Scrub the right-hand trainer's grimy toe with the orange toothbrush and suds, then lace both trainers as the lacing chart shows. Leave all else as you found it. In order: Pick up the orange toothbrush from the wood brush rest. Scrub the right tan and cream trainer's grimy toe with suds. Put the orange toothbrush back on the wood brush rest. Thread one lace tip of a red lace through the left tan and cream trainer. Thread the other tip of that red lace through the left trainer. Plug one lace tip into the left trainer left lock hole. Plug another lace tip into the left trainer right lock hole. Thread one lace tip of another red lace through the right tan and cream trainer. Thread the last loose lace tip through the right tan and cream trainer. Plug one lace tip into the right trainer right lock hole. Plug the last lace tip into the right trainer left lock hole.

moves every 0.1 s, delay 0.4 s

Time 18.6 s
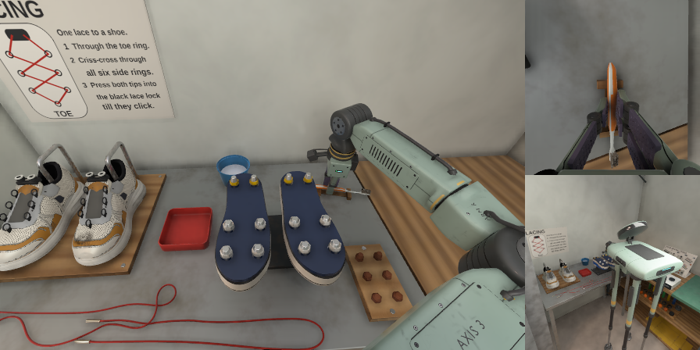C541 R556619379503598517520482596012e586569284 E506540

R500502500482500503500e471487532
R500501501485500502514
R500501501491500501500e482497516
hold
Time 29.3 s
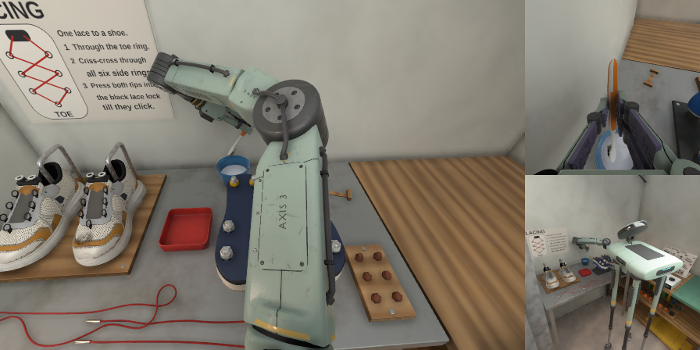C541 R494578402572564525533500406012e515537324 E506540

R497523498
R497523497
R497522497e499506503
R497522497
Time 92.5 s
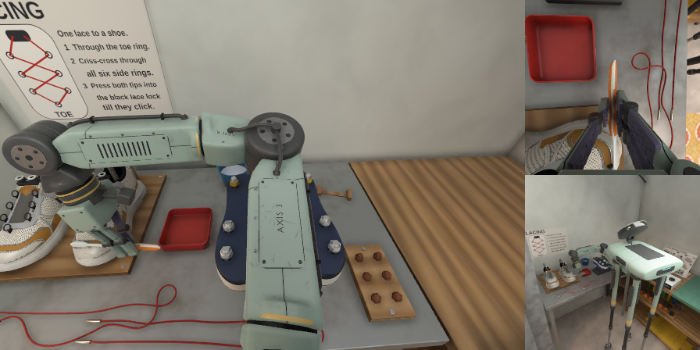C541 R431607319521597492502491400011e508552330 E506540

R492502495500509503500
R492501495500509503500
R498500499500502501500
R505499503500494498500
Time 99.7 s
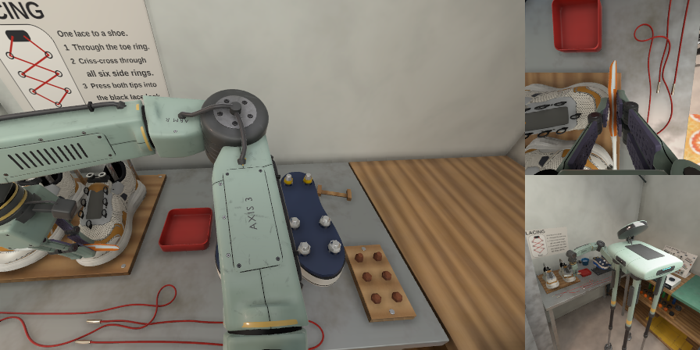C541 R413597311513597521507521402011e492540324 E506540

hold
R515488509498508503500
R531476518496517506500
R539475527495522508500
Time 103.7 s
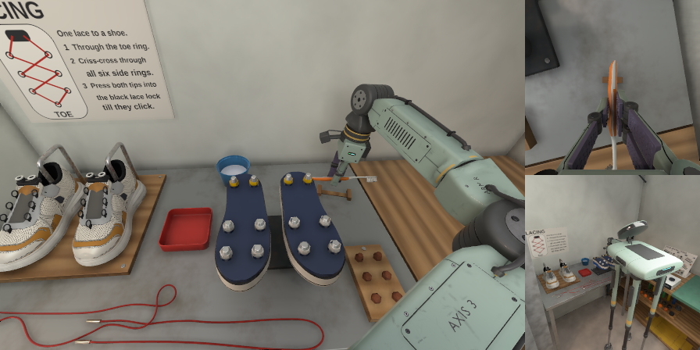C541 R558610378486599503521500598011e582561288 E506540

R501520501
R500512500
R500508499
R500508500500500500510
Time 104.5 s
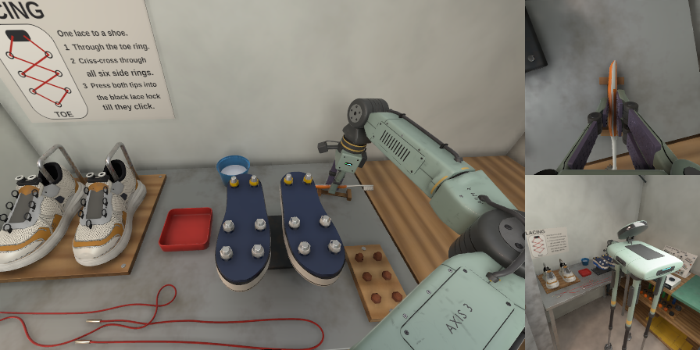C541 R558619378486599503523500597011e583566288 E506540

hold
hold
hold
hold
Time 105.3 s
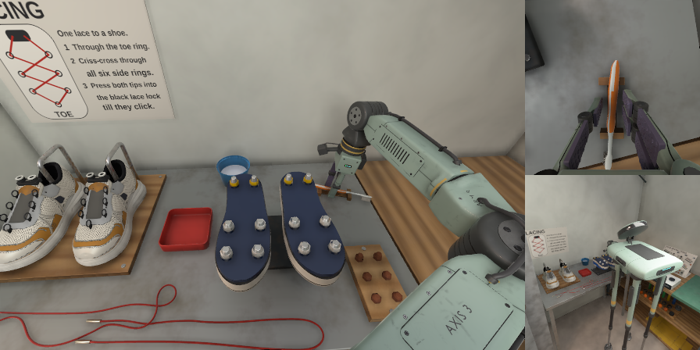C541 R558620378486599503523500597032e584567288 E506540

R503476499e498485500
R504471499
R504474499
R502484500
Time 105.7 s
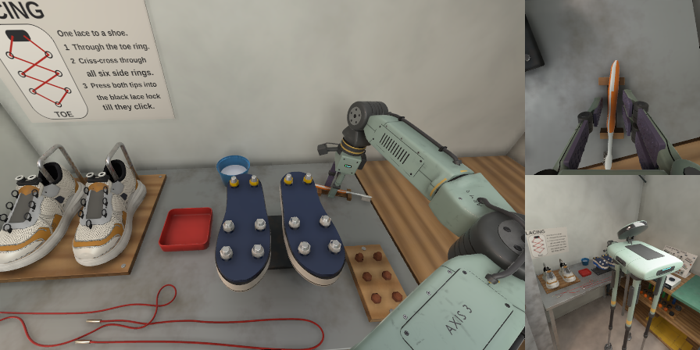C541 R558620378486599503523500597032e584567288 E506540

hold
hold
R500500500
hold
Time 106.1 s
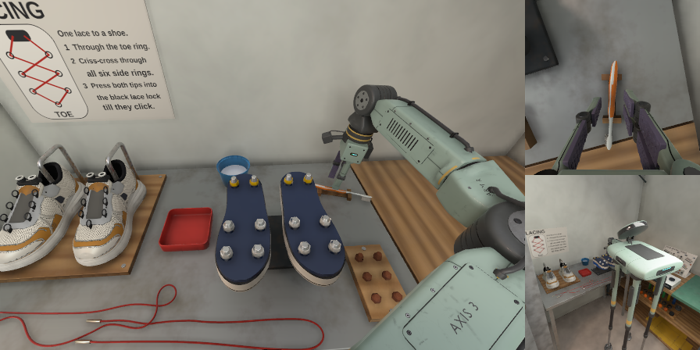C541 R560609378486599503523500597036e583561288 E506540

Re498487498
Re496476496
Re494472497
Re493474497
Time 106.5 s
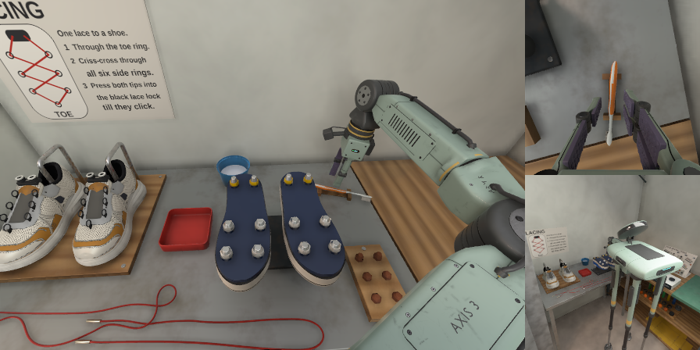C541 R560608378486599503523500597036e582560288 E506540

hold
Re498493499
hold
hold
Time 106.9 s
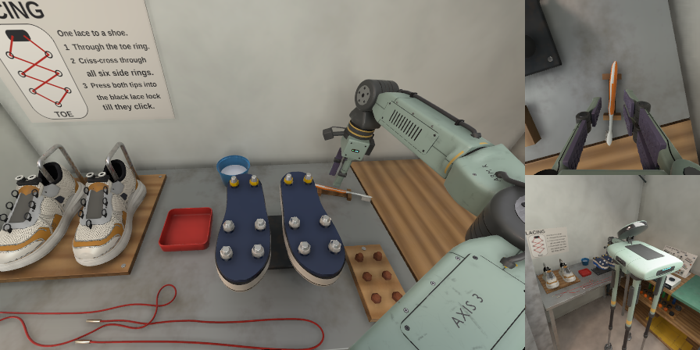C541 R560608378486599503523500597036e581552287 E506540

hold
hold
R499477496500490498500e498495500
R498455491501479495500e497490498
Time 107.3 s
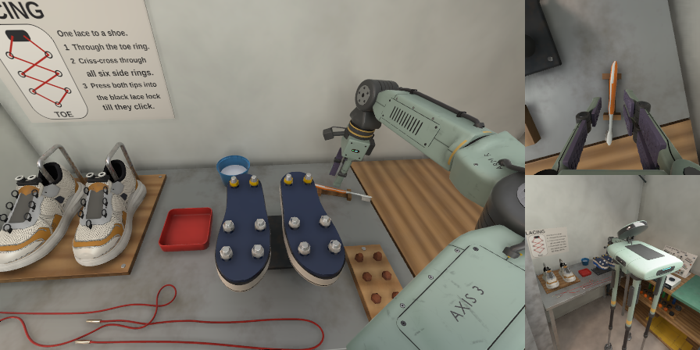C541 R560608378486599503523500597036e580548286 E506540

R497444486502472494500e496484495
R496448483502468495500e496481492
R493455480503463496500e499482487
R491462477505458495500e503486482
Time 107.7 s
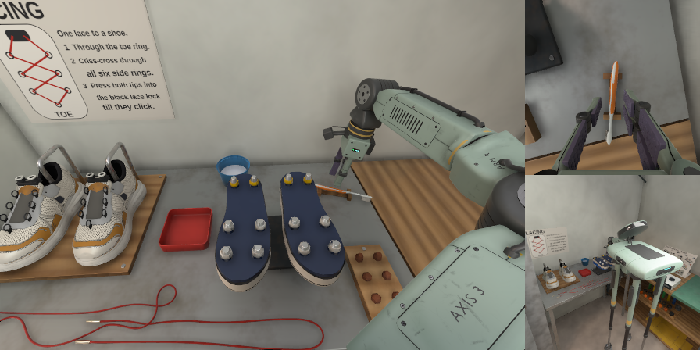C541 R560605377487599502518500598036e579547286 E506540

R490470475505457495500e506492480
R489475474505457495500e507495480
R486480474505457495500e508499480
R484483473504458495500e508502482
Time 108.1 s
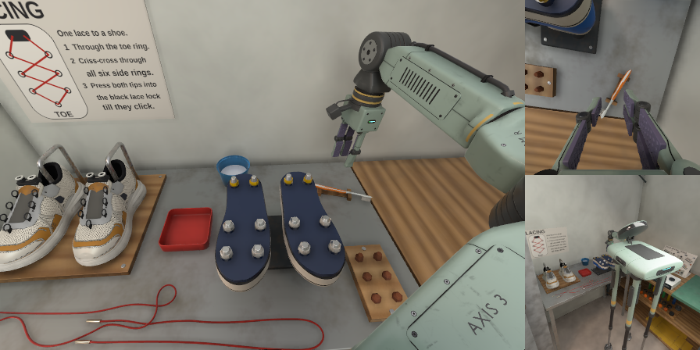C541 R558585372493600502478497598036e578540282 E506540

R480487471503457495500e509506484
R477491470503457495500e509508486
R474496469503457495500e507504484
R471498468502456494500e506505486
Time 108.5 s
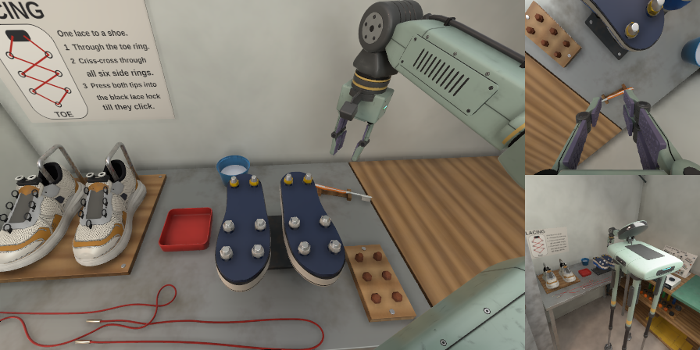C541 R553571360498600509419494559036e582537273 E506540

R469500467502457494500e506510493
R467502467502457494500e507514498
R468502468502458494500e506513500
R468502467502457493500e503507499
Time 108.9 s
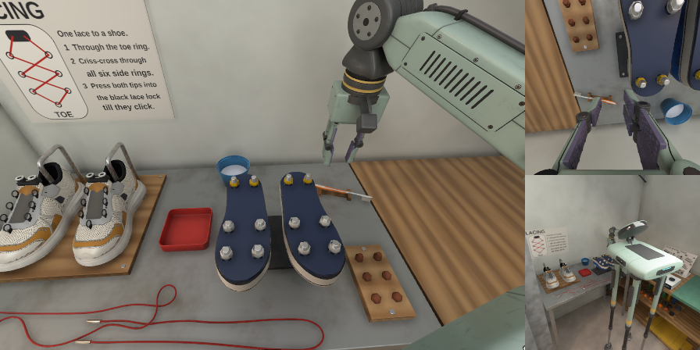C541 R543567347500599514400500499036e585540265 E506540

R468501467502458492500e501501497
R470501469502461493500e499494494
R480501480501474496500e499495496
R493501493
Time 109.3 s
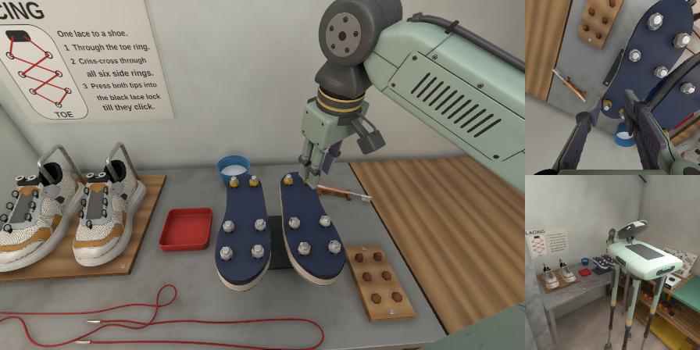C541 R530567333500598518421511440036e588544263 E506540

hold
hold
hold
B499502502
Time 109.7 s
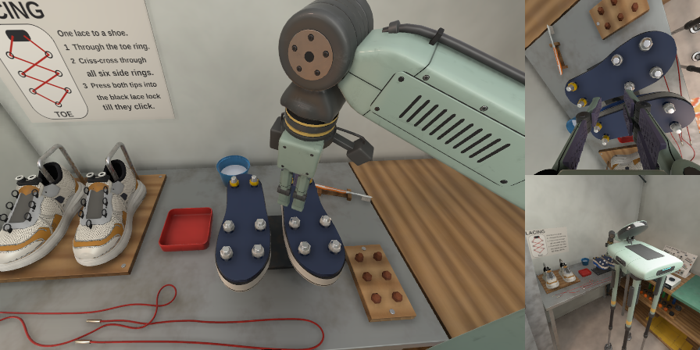C541 R519567322500598521461520410036e588543261 E506540

B497507506
B495513510
B493518515
B492523519
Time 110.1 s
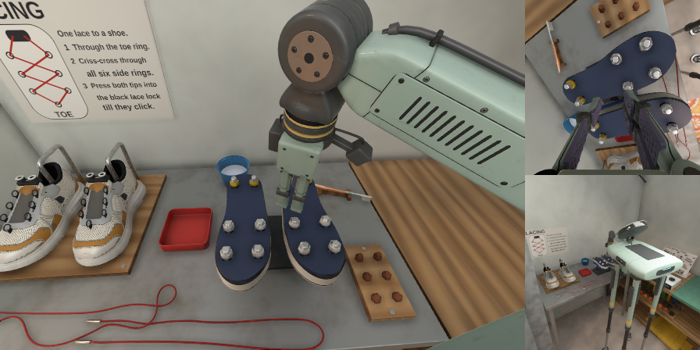C541 R518568321499598521464519409036e588543261 E506540

B490527522
B488531525
B487534528
B486538531
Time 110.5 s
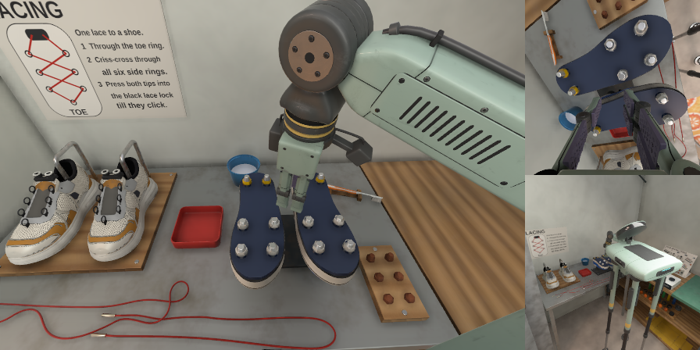C541 R518568321499598521464519409036e588543261 E506540

B485540533
B484542534
B483542534
B483542535
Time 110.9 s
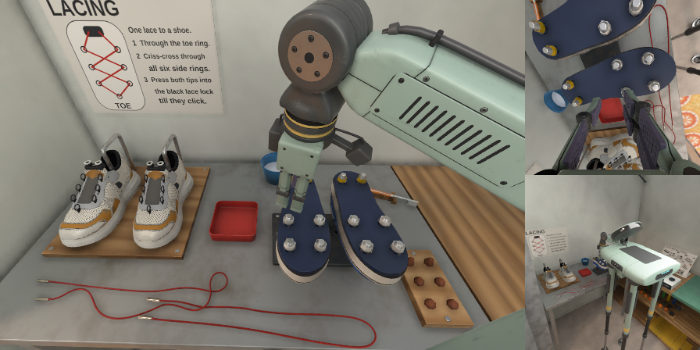C541 R518568321499598521464519409036e587543262 E506540

B483542536
B484541535
B485540533
B486538531
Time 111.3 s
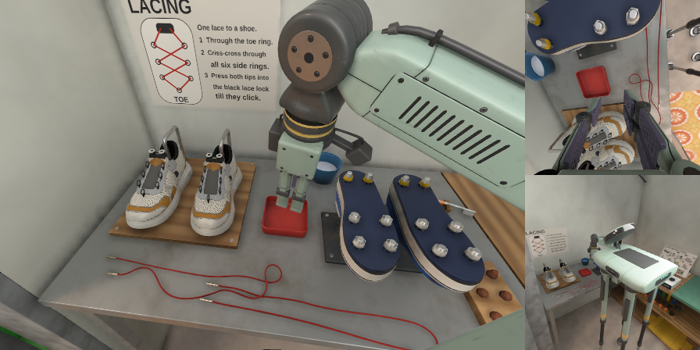C541 R518568321499598521464519409036e588543261 E506540

B486536530
B488533527
B489529524
B491525520
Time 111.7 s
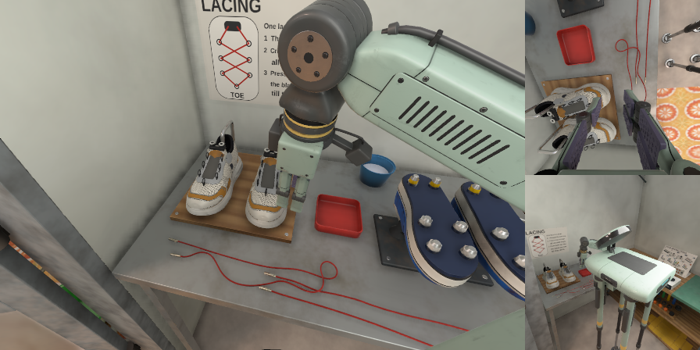C541 R518568321499598521464519409036e588543262 E506540

B493520516
B495515512
R501500500 B496510509
B498505504
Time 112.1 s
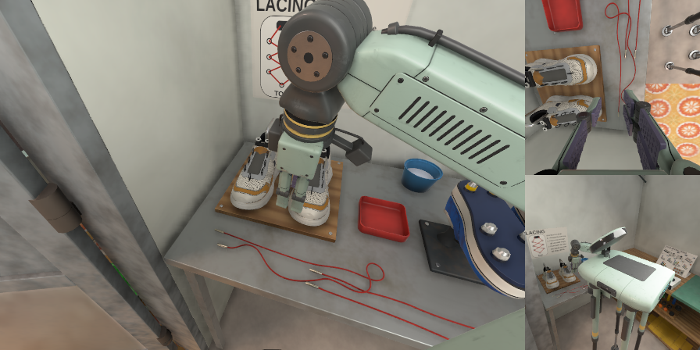C541 R518568321499598521464519409036e588543262 E506540

hold
hold
hold
hold
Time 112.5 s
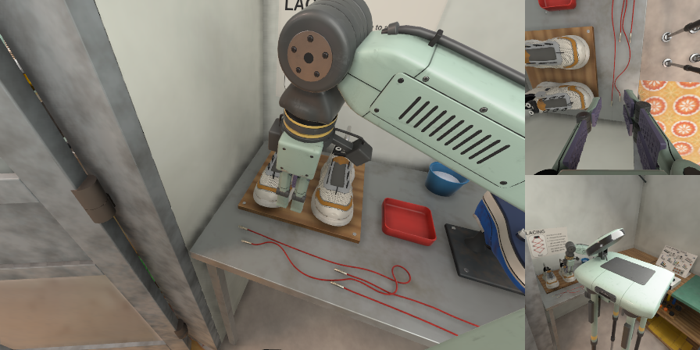C541 R518568321499598521464519409036e588543261 E506540

hold
E488501
E463502
E434504
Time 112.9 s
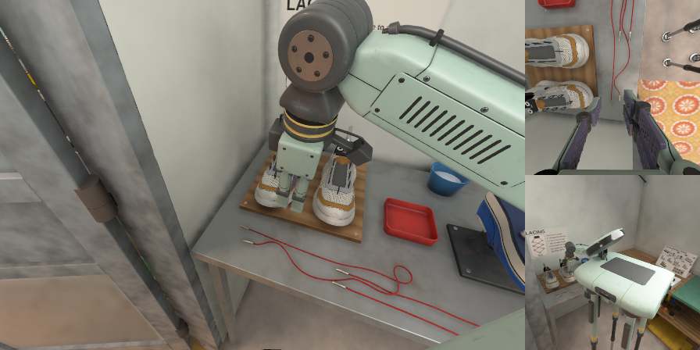C541 R518568321499598521464519409036e588543261 E506540

E417504
E422504
E448503
hold
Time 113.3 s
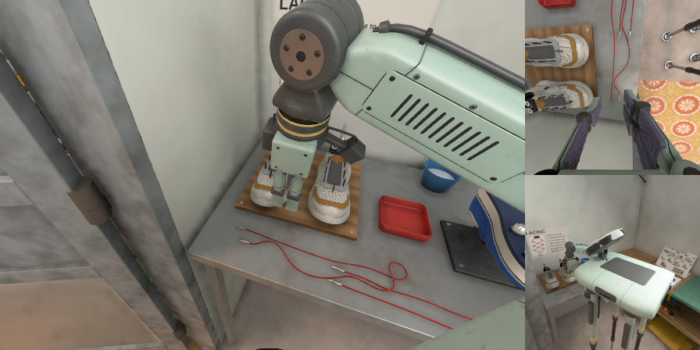C541 R513568322498598521468519407036e586543265 E503540

hold
hold
hold
hold
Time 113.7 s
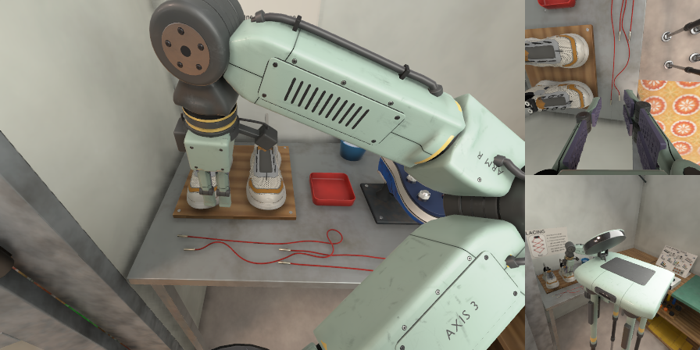C542 R485567320492598519496519402036e571543288 E486541

hold
R491520502498500499500
R482539504495500498500
R478549505494500497500e486506521
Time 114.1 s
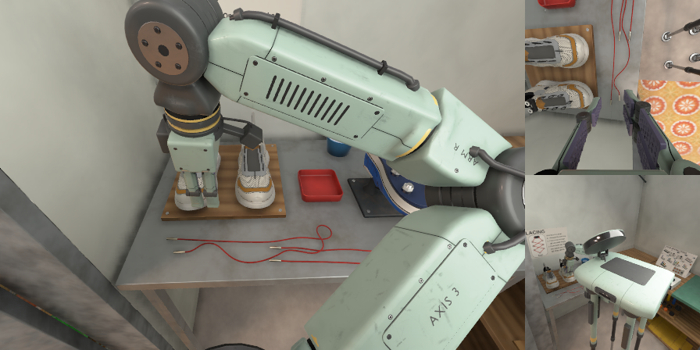C542 R480567319491598519502519402036e567543291 E483541

R478548504494500497500e484505521
R479546503495500497500e483507522
R479546504495500497500e480511525
R479547505494500498500e479513525
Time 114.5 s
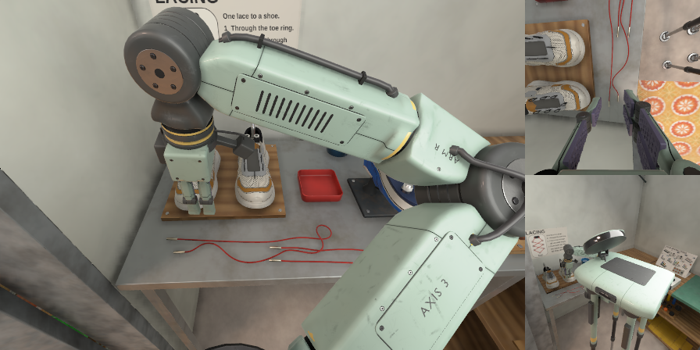C542 R476575320492598515502516401036e565544295 E483541

R480546504495500498500e480514523
R485544503497500498500e483516519
R490539502498499499500e489516513
R495524501
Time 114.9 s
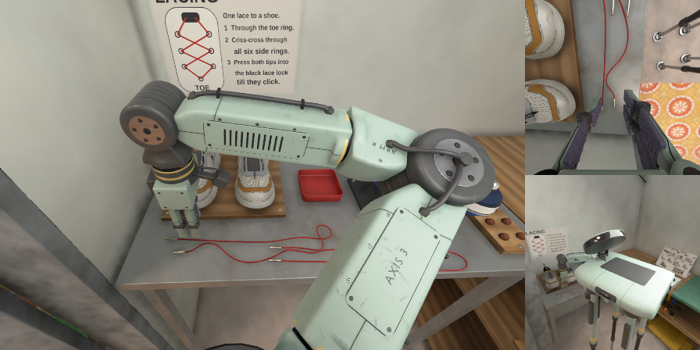C542 R467596322497600507503507400036e557547306 E483541

hold
hold
hold
hold
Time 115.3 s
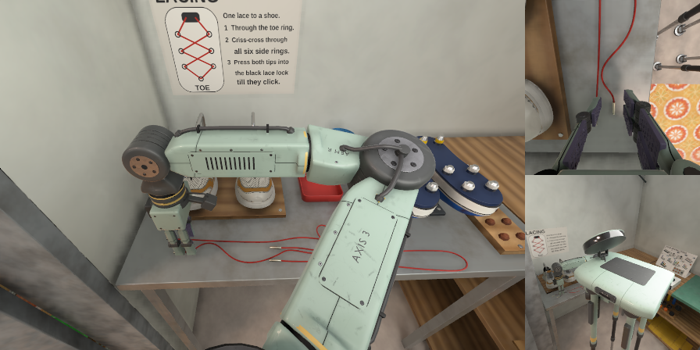C542 R460615323501600500503500400036e550554314 E483541

hold
R499500501
hold
R500500501
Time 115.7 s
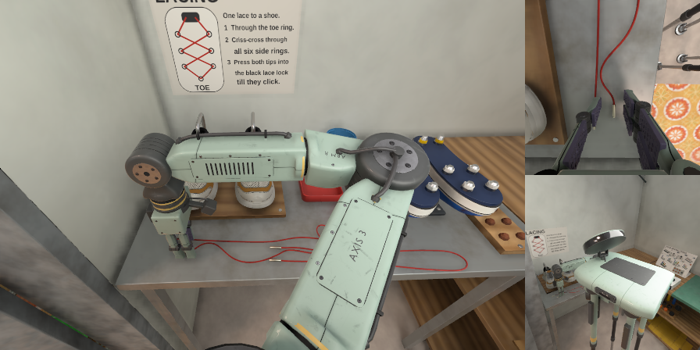C542 R460616323500600500504500400036e550555314 E483541

hold
hold
hold
R498506498500500500479
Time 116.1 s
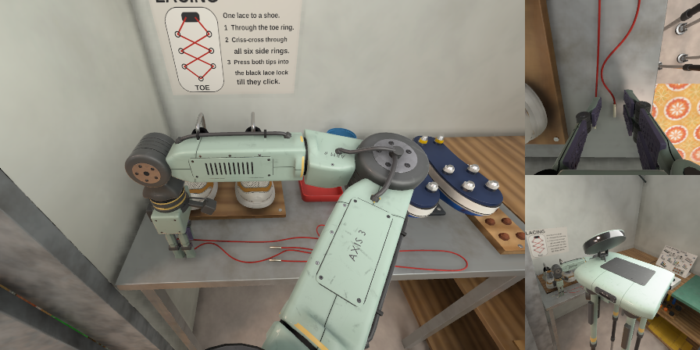C542 R460616323500600500504500400036e550555314 E483541

R497511496
R498512497
R499509499500500500469
R500505500
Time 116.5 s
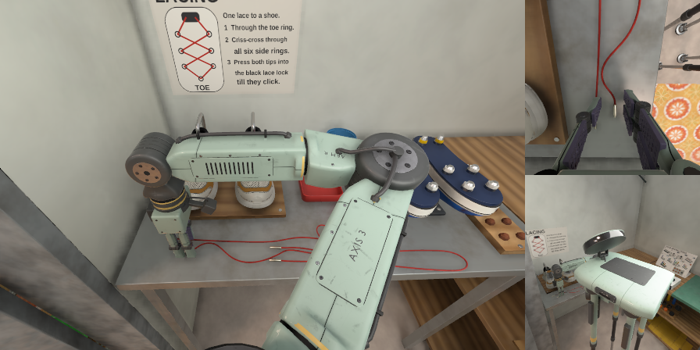C542 R460616324500600500504500400036e550555314 E483541

hold
hold
hold
hold
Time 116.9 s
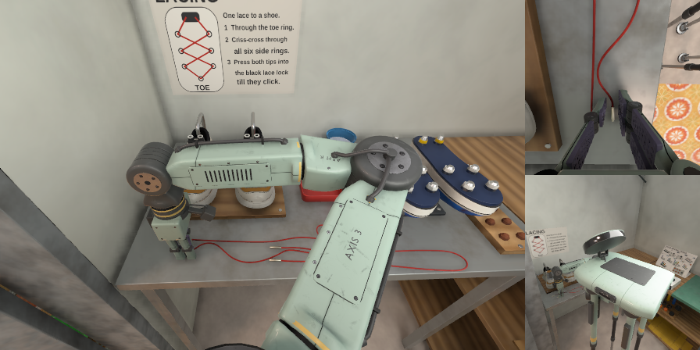C542 R459621322500600500504500400019e549557315 E483541

hold
hold
R500483503
R502466506e500483495
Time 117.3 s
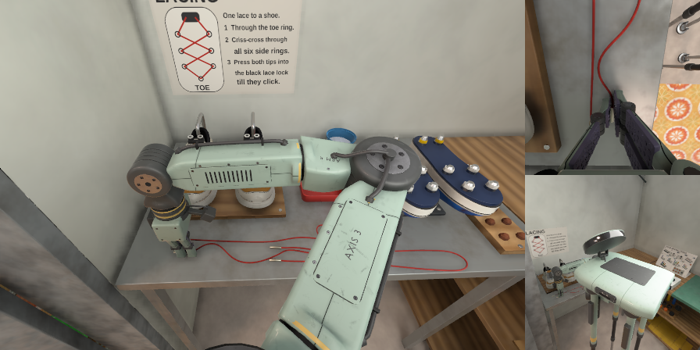C542 R459621322500600500504500400005e549557315 E483541

R507455513500501500500e503479491
R511452520499502500500e505481490
R514451526499503500500e505483490
R513453530501503500500e503484492
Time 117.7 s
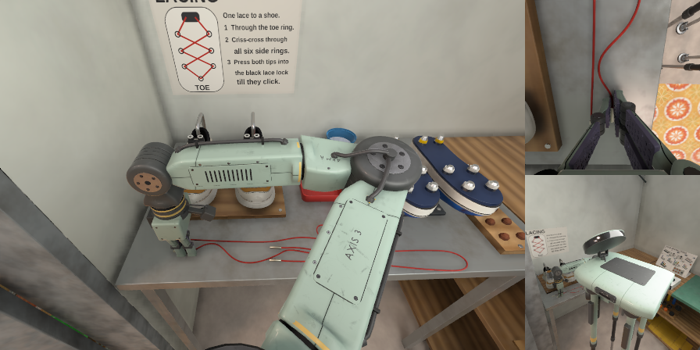C542 R459619323500600500503500400005e549556315 E483541

R508459537504502502500e498488496
R501467543506502504500e495492500
R494476548508502506500e492496504
R489483550510502508500e491501507
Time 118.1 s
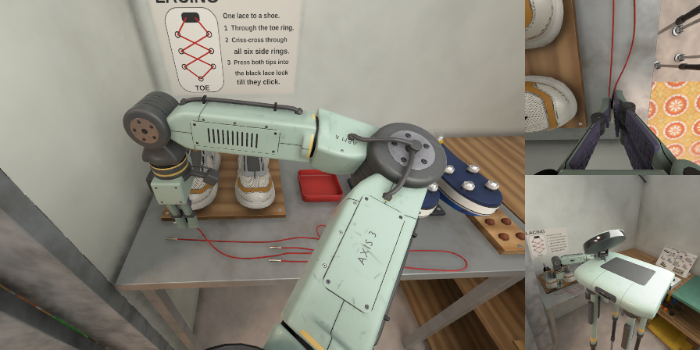C542 R463599331500600500501500400005e551548311 E483541

R490494547511502509500e498508505
R495505540511502509500
R503518523509502507500
R509527507507501505500
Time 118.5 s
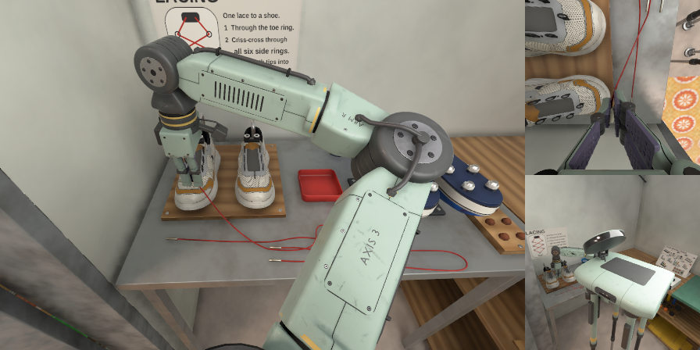C542 R464584348494600507498506400005e549544311 E483541

R512531499505500504500e523521489
R512531498504500503500e520519489
R507525500502500502500e513515493
R501517502
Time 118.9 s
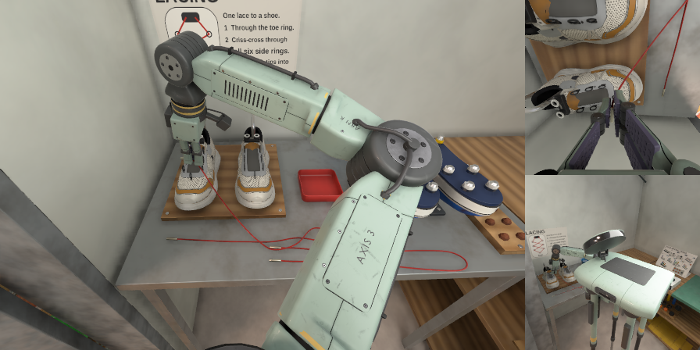C542 R462585364483596520493519402005e550550312 E483541

R498509502500500500500
hold
R500500499
hold
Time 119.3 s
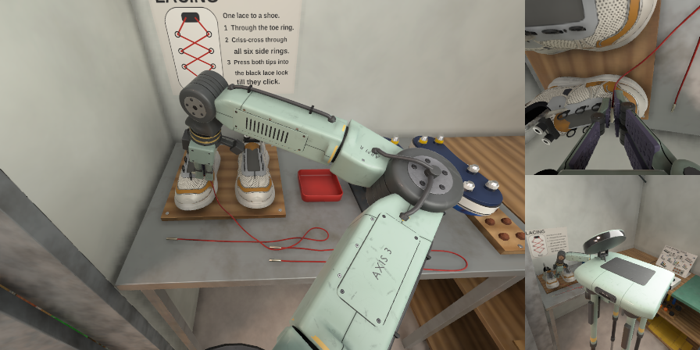C542 R466597364479594526492525404005e559558308 E483541

R500500500
R497500501
R494500500
R493500500500499501500
